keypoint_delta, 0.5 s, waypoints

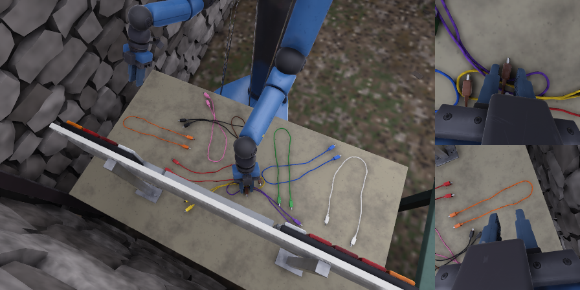R -345 798 586, -31 85 -43, -81 0 59, 26. L 58 1013 224, 5 91 -41, -99 0 -10, 26. Base. Camera 1042, -5 93 37, 100 5 0

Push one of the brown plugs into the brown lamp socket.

R500500500 L501510496526503508474504503 B500500500
